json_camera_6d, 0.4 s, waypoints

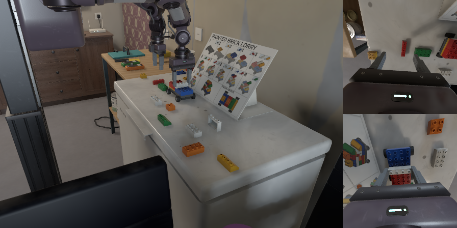R 48 -146 1153, 0 89 46, -90 20 -39, 62. L -71 -258 1318, 0 89 46, 43 42 -80, 76. Base. Camera 475, 0 -89 -46
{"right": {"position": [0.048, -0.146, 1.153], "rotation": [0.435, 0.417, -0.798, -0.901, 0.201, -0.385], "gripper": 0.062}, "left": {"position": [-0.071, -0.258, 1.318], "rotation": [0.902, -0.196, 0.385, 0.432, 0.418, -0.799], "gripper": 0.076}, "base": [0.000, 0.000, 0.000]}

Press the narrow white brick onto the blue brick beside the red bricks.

{"right": {"position": [0.049, -0.144, 1.153], "rotation": [0.434, 0.415, -0.800, -0.901, 0.200, -0.385], "gripper": 0.051}, "left": {"position": [-0.069, -0.258, 1.319], "rotation": [0.902, -0.194, 0.386, 0.432, 0.419, -0.799], "gripper": 0.076}, "base": [0.000, 0.000, 0.000]}
